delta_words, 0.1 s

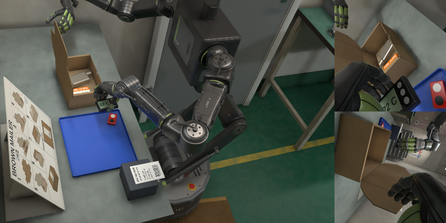R -289 1128 1441, -59 42 -69, 76 0 -65, 69, tips 15 5 124, 21 89 126, 4 88 125, -12 89 122, -28 91 109. L -22 1183 1074, -24 97 -10, 40 0 -92, 48, tips 15 -16 124, 21 -79 126, 3 -77 126, -12 -73 122, -28 -74 109. Base. Camera 2112, 14 73 66, 98 -19 0

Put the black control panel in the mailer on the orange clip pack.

R right 0 close 1t500500500i500500500m500500500r500500500l500499500 L left 38 up 1 away 41 tipaway 0 close 15t499486498i500502500m500511497r500500500l500500500 B500500500
